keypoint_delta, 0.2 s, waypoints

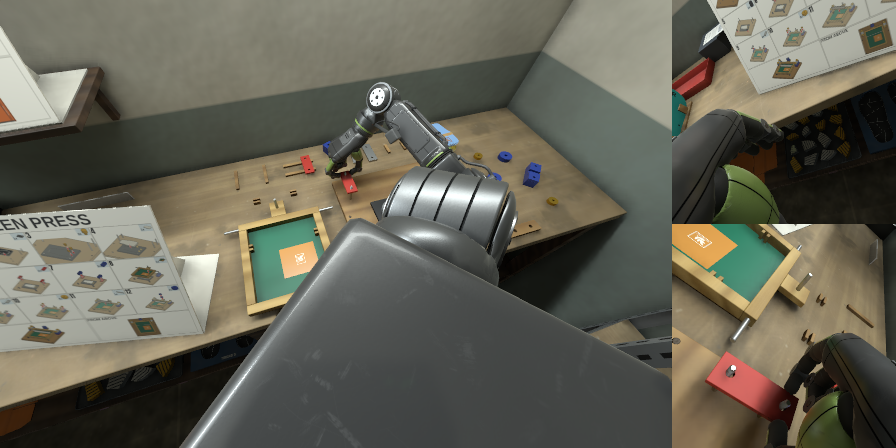R 24 527 502, 3 100 -5, -95 2 -31, 15, tips 18 25 107, 17 66 108, 7 45 63, -10 43 56, -22 42 51. L -454 413 -202, 1 100 0, 54 0 -84, 96, tips 15 12 123, 21 -106 124, 4 -106 125, -13 -107 122, -28 -104 102. Base. Head -57 57. Camera 1382, 0 84 54, 100 0 0

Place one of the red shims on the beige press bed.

R500505499486501496515500505t500512495i502487494m500500500r500499500l500500500 L500500500 B500500500 E500499
